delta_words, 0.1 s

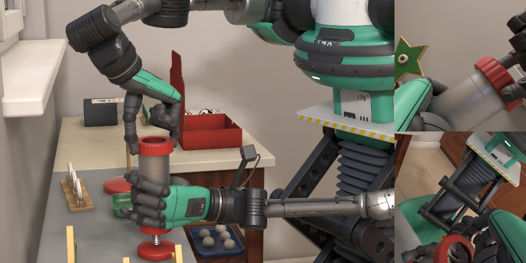R -75 254 970, 0 100 1, 83 -1 56, 38, tips 16 11 125, 15 83 126, 6 45 62, -10 43 56, -22 42 51. L -117 326 986, -90 -19 38, 37 10 92, 5, tips 22 -26 126, 25 -56 122, 6 -37 103, -10 -35 100, -28 -75 110. Camera 453, 0 24 97, 100 1 0

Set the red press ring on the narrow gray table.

R up 1 away 1 cw 10 close 15t501520497i502481498m500500500r500500500l500500500 L right 0 tipaway 0 close 5t500484497i497509497m501506491r501506492l500500500
